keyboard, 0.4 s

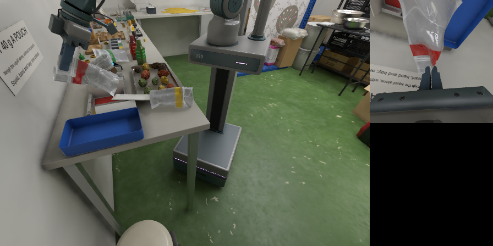R -335 189 456, -48 83 -27, 64 13 -76, 2. Base. Camera 1236, 0 66 75, 100 0 0

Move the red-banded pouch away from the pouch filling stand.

> d12 f1 s6 k9 q7 j4 z2
